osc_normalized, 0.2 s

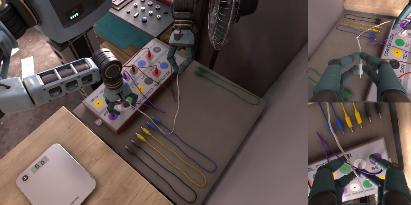R 400 -137 82, 6 -1 -100, -34 -94 -1, 44, tips 19 -30 131, 19 30 131, -19 8 126, -19 -8 126. L 488 87 147, 38 -56 -73, -90 -41 -15, 0, tips 19 7 130, 19 -7 130, -19 -10 131, -19 14 131. Base. Camera 745 -328 751, -34 35 -87, 77 64 -4

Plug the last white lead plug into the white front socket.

[-0.005, -0.003, -0.039, 0.000, 0.000, 0.000, 0.22, 0.000, 0.000, 0.000, 0.000, 0.000, 0.000, 0.000, 0.000, 0.000, 0.000, 0.000, 0.000, -0.002, 0.002, 0.001, 0.000, 0.000, 0.000, 1.00, 0.000, 0.000, 0.000, 0.000, 0.000, 0.000, 0.000, 0.000, 0.000, 0.000, 0.000, 0.000, 0.000, 0.000, 0.000]
